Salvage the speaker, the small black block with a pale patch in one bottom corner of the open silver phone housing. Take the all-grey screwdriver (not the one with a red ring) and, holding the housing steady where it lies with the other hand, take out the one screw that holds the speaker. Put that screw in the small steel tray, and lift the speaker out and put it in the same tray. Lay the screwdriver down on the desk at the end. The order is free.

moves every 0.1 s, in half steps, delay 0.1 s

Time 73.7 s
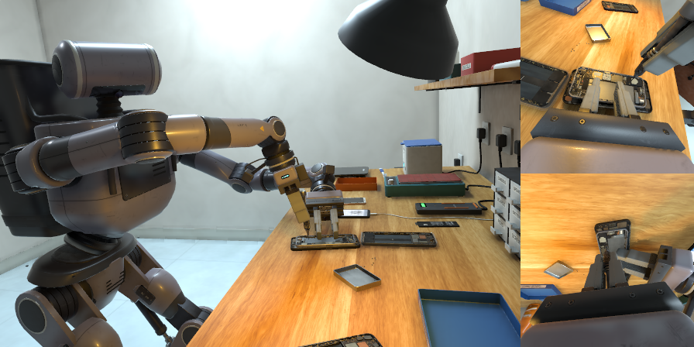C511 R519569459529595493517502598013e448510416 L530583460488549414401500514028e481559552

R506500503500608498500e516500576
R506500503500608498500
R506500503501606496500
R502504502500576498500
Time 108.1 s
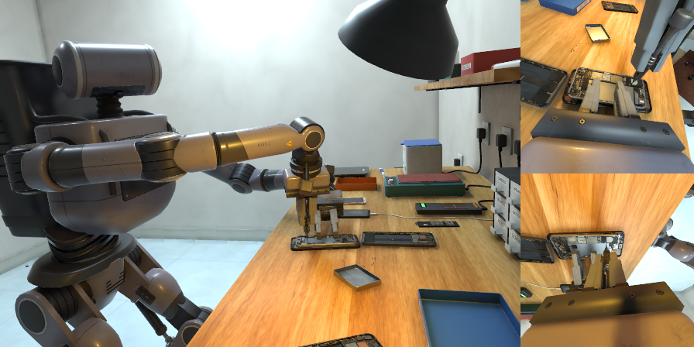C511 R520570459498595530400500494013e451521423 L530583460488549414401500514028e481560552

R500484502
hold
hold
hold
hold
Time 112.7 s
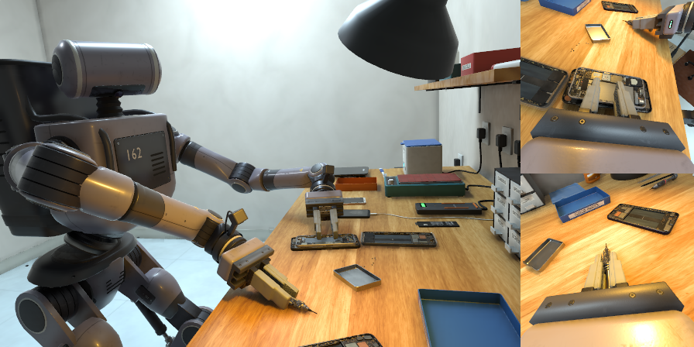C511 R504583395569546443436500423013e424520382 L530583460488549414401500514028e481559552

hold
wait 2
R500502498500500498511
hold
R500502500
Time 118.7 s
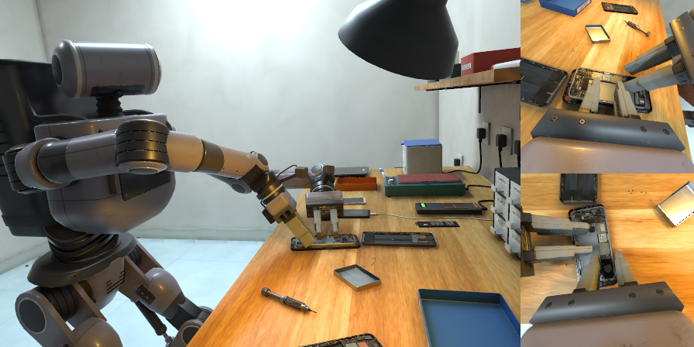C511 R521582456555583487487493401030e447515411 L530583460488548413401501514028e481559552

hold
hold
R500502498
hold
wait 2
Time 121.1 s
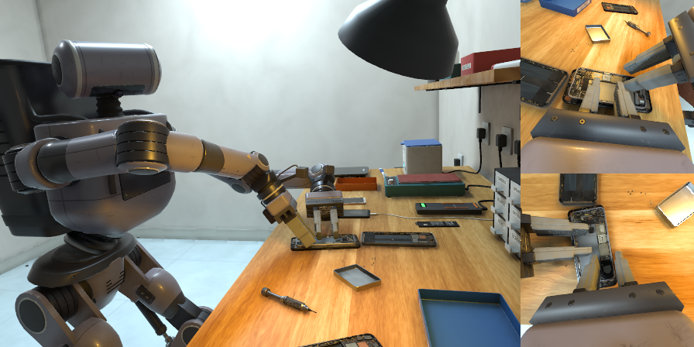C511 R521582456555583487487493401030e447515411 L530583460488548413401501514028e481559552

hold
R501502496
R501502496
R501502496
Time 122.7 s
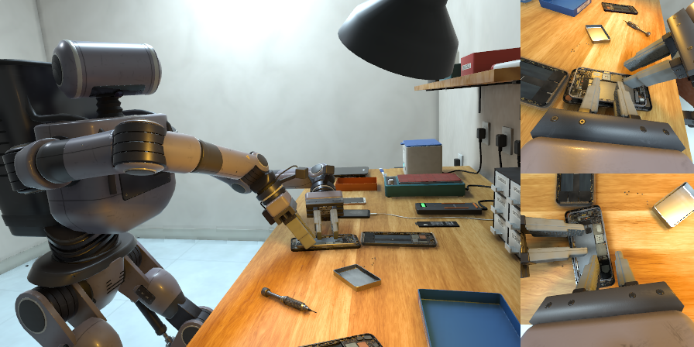C511 R521582454555583487487494401031e446515409 L530583460488548413401501514028e481559552

hold
hold
hold
L500528502
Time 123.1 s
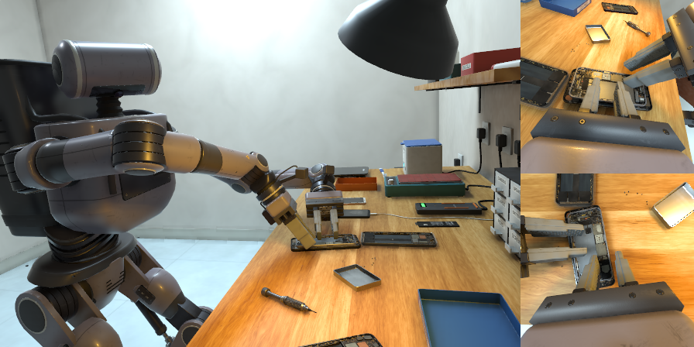C511 R521582454555583487487494401031e446515409 L530583460488548413401501514028e481559552

L500530502
L500532502
L498534502
L498536502
hold
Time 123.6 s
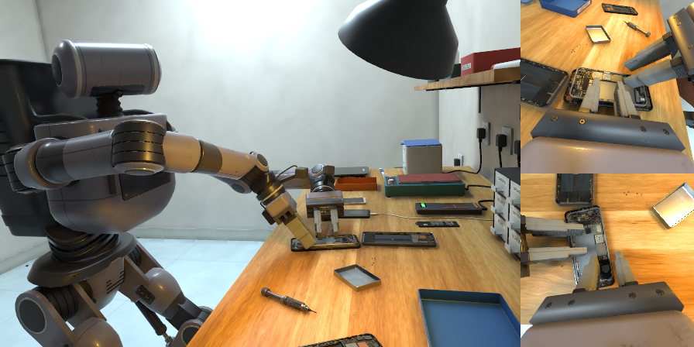C511 R521582454555583487487493401031e446515409 L530583460488547413401501514028e481559552

hold
hold
R501502494 L497538504
hold
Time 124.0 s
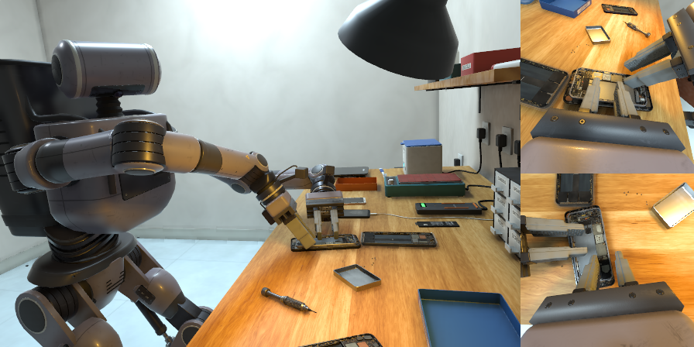C511 R521582454555583487487493401031e446515409 L530583460488547413401501514028e480560552

hold
hold
hold
R501502494
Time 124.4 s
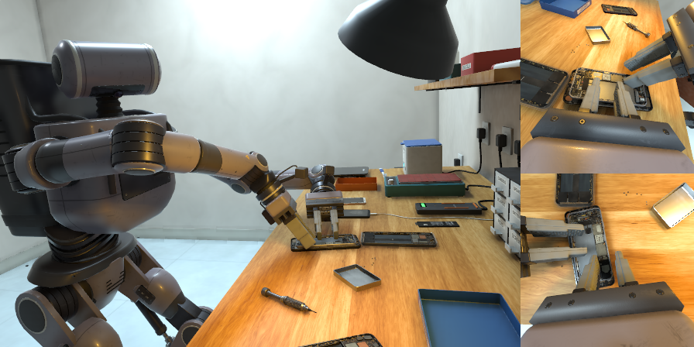C511 R521582454555583487487494401031e446515409 L530583460488547412401501514028e480560552

R501500494
hold
R501500494
hold
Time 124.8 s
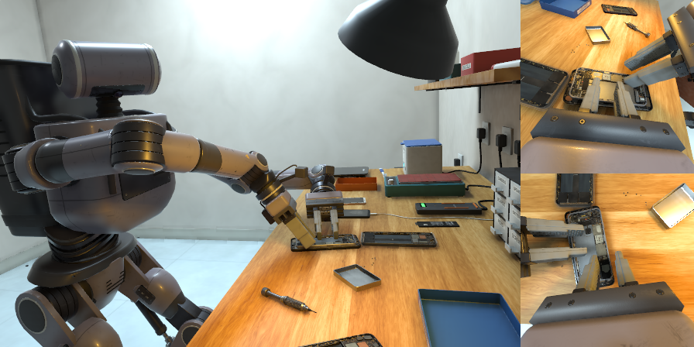C511 R521581454555583487487494401031e446515409 L530583460488547412401501514028e480560552

R501500496
hold
R501500496
hold
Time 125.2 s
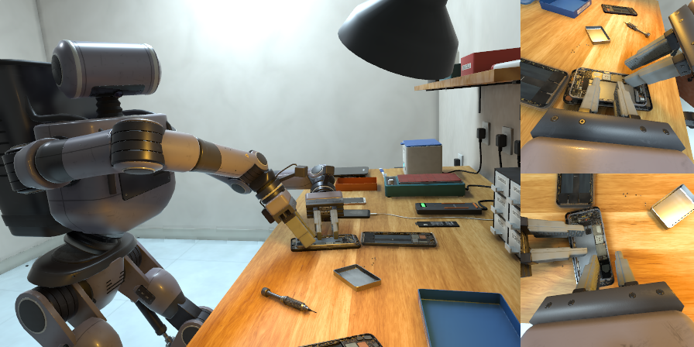C511 R521581454555583487487494401031e446514409 L530583460488547412401501514028e480560552

hold
hold
hold
hold
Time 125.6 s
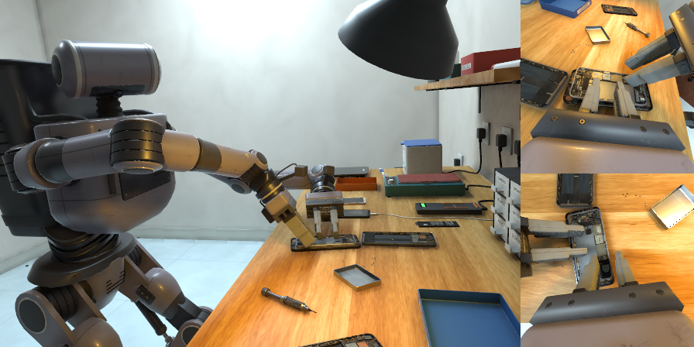C511 R521581454555583487487494401030e446514409 L530583460488547412401501514028e480560552

hold
hold
hold
hold
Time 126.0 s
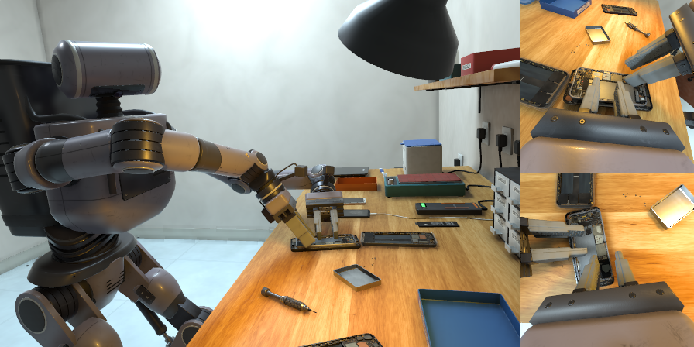C511 R521581454555583487487493401030e446514409 L530583460488547412401501514028e480560552

R503502496
hold
hold
hold
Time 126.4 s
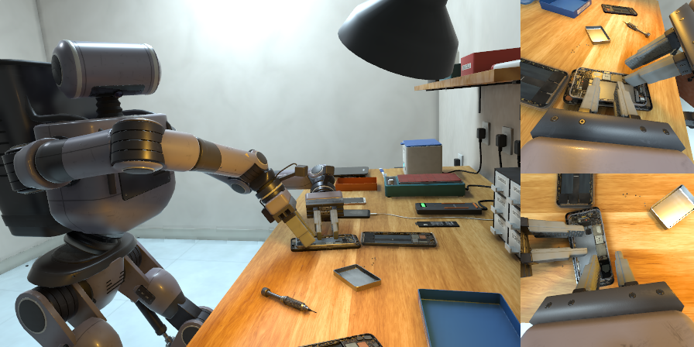C511 R521581454555583487487493401030e446514409 L530583460488547412401501514028e480560552

hold
hold
hold
hold
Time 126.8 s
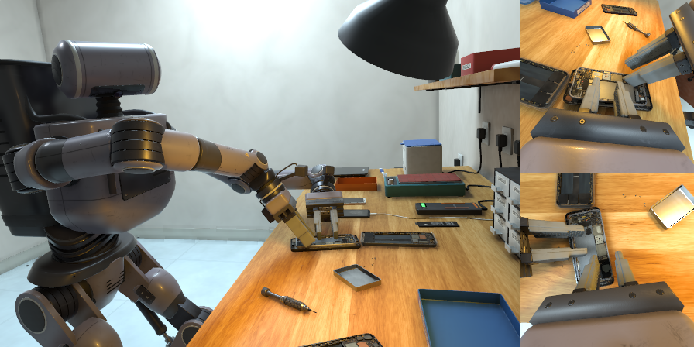C511 R521581454555583487487493401030e446514409 L530583460488547412401501514028e480560552

hold
R503504496
hold
hold
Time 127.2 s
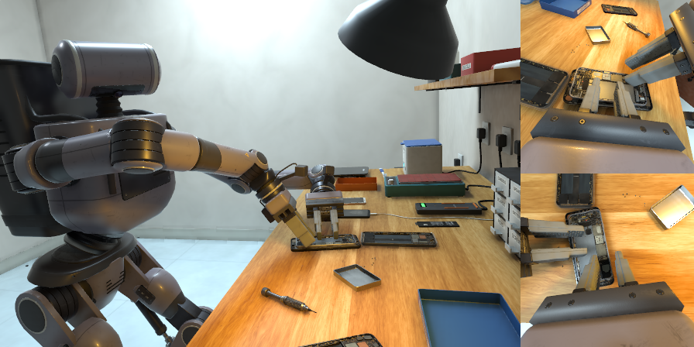C511 R521581454555583487487493401030e446514409 L530583460488547412401501514028e480560552

hold
hold
hold
hold
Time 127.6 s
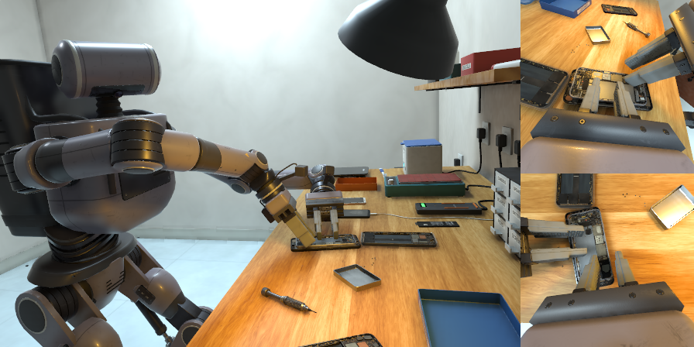C511 R521581454555583487487493401030e446514409 L530583460488547412401501514028e480560552

hold
hold
hold
hold
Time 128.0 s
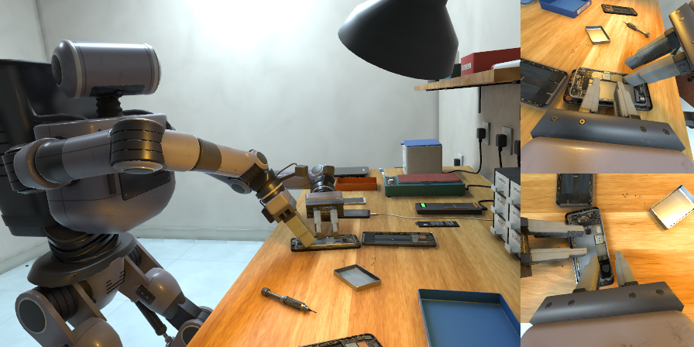C511 R521581454555583487487493401030e446514409 L530583460488547412401501514028e480560552

hold
hold
hold
hold
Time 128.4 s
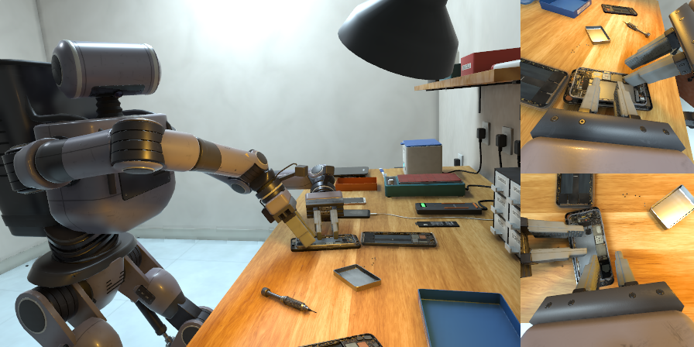C511 R521581453555583487487493401030e446514409 L530583460488547412401501514028e480560552

hold
hold
hold
hold
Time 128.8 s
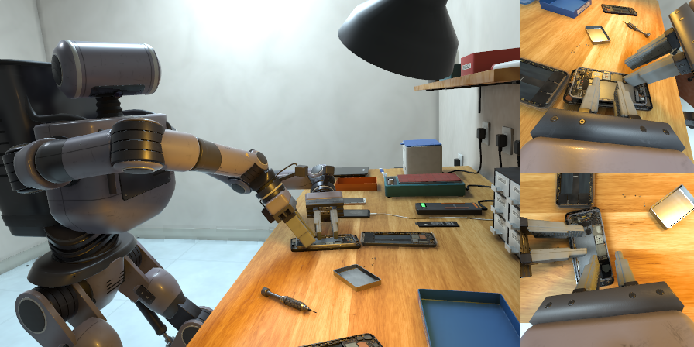C511 R521581453555583487487493401030e446514409 L530583460488547412401501514028e480560552

hold
hold
hold
hold
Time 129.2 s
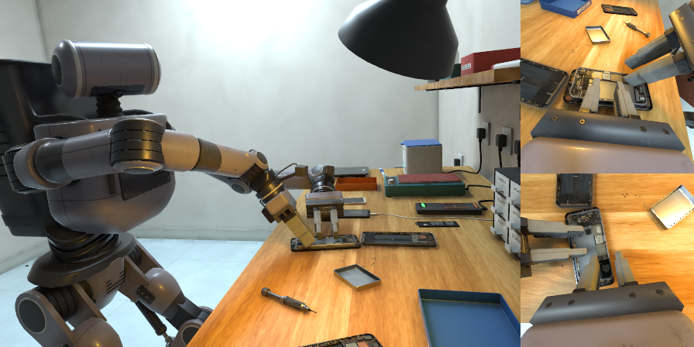C511 R521581453555583487487493401030e446514409 L530583460488547412401501514028e480560552

hold
hold
hold
hold
